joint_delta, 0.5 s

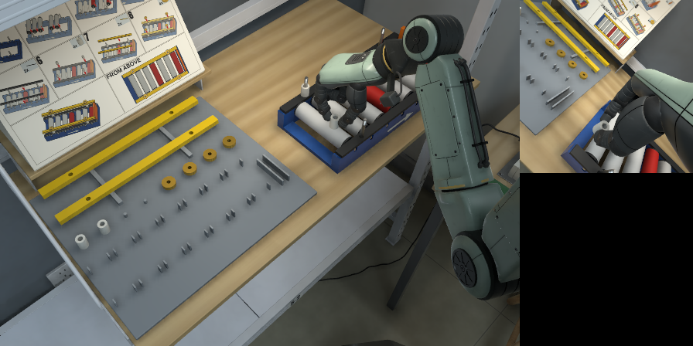R joints -8 -3 129 24 -96 -31, 462 154 144, 1 2 -100, 66 75 2, 4, tips 20 39 148, 22 71 150, 8 54 76, -13 52 67. Torso joints 790. Base. Camera -195 378 855, 60 -7 -80, -12 -99 -1

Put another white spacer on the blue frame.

R618516486547457423496t501508498i501491497m500499501r500500500 B500500500
